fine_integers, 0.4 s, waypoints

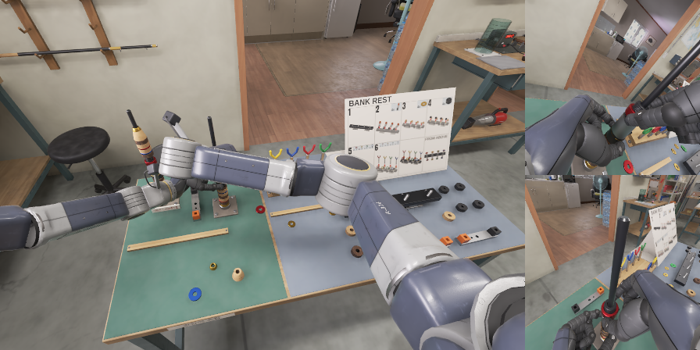R 615 5 191, 47 20 -86, 40 -92 0, 15, tips 12 27 124, 15 69 126, 7 45 63, -10 43 56, -22 42 51. L 618 10 128, -9 -92 -38, -99 10 0, 14, tips 16 -26 124, 16 -65 126, 6 -45 63, -10 -43 56, -22 -42 50. Base. Head -12 45. Camera 114 -15 645, 69 -15 -71, -21 -98 0
61461,464,19095,-28675,-6041,-7832,1516,1183,2681,12416,1465,6903,12563,653,4491,6271,-987,4329,5572,-2167,4183,5055,61783,1024,12765,13998,-15459,9375,1398,1605,-2620,12432,1572,-6536,12561,639,-4500,6262,-1032,-4277,5555,-2206,-4173,5047,0,0,0,-2080,7870

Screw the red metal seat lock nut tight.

61617,229,18966,-24214,-14150,-6524,1969,1216,2271,12431,1465,7203,12563,654,4493,6263,-1000,4354,5559,-2126,4184,5046,61775,1103,12758,14006,-15431,9382,16,1732,-4083,12047,1793,-4910,12083,638,-4504,6256,-1067,-4222,5612,-2165,-4172,5049,6,-21,0,-2078,7869
